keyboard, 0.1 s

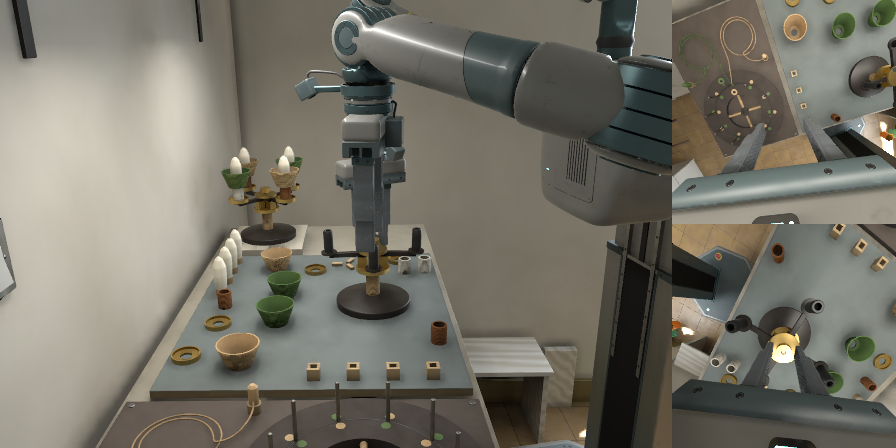R 59 407 1116, 0 100 0, -93 0 -37, 39. L 38 270 773, 0 100 0, 20 0 98, 70. Base. Camera 564, -1 31 95, 100 3 0

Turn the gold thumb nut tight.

R> q2
